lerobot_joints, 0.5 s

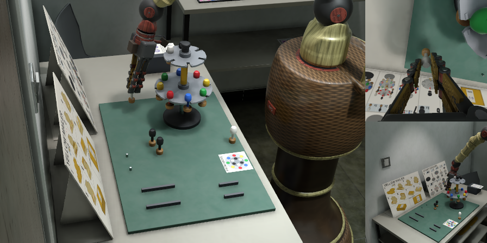R joints 14 20 42 77 15 28 -41, 686 -123 110, 25 7 -97, -24 97 0, 22. Torso joints 259. Base. Camera 1054 1434 1146, -27 -76 -60, -95 31 4
{"j1.pos": 13.7, "j2.pos": 20.4, "j3.pos": 41.7, "j4.pos": 77.1, "j5.pos": 15.5, "j6.pos": 27.9, "j7.pos": -40.7, "grip.pos": 16, "t1.pos": 259.3, "forward.pos": 0.0, "left.pos": 0.0, "turn_left.pos": 0.0}

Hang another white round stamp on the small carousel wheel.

{"j1.pos": 18.5, "j2.pos": 4.4, "j3.pos": 43.3, "j4.pos": 90.9, "j5.pos": 15.5, "j6.pos": 29.2, "j7.pos": -42.0, "grip.pos": 14, "t1.pos": 259.3, "forward.pos": 0.1, "left.pos": 0.1, "turn_left.pos": 0.0}
